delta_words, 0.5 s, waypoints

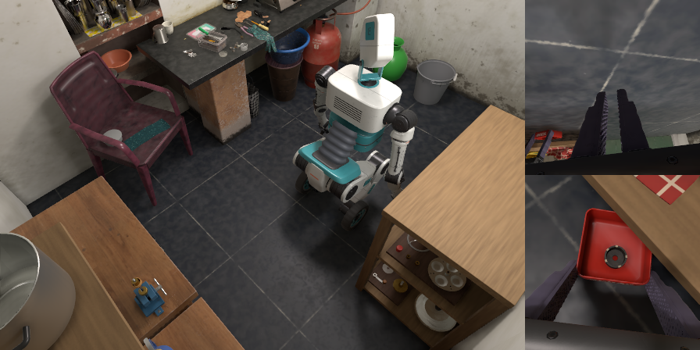R 820 2005 1205, 48 88 -4, -10 0 -100, 90. L 503 1938 1743, 68 67 -30, 41 0 91, 14. Base. Camera 2040, -4 79 62, 100 5 0

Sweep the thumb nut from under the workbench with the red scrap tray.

R left 3 near 9 cw 4 close 3 L right 0 B500500500
